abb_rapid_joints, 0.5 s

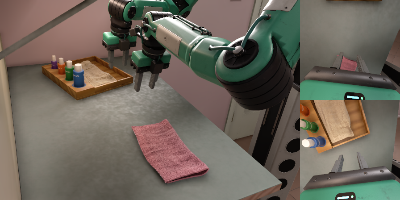R joints 26 24 -49 99 27 -103 114, 510 -162 131, 5 -17 -98, -91 -41 2, 44. L joints 40 28 -80 109 41 -77 12, 431 25 131, 11 -20 -97, -91 -42 -2, 44. Torso joints 887. Base. Camera 545 823 523, -15 -86 -48, -99 13 7
T_ROB_R: MoveAbsJ [26.5,24.2,-49.5,99.4,26.9,-103.4,113.5], vmax, fine, tool0;
T_ROB_R: g_MoveTo 43.8;
T_ROB_L: MoveAbsJ [40.2,28.5,-79.6,109.1,40.8,-76.8,11.6], vmax, fine, tool0;
T_ROB_L: g_MoveTo 43.6;
Set_torso [886.5];
Set_base [0.0,0.0,0.0];

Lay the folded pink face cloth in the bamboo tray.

T_ROB_R: MoveAbsJ [21.0,15.2,-54.3,100.8,21.5,-103.8,124.3], vmax, fine, tool0;
T_ROB_L: MoveAbsJ [36.5,42.6,-82.8,117.6,39.8,-75.0,7.3], vmax, fine, tool0;
Set_torso [887.4];
Set_base [0.0,0.1,0.0];
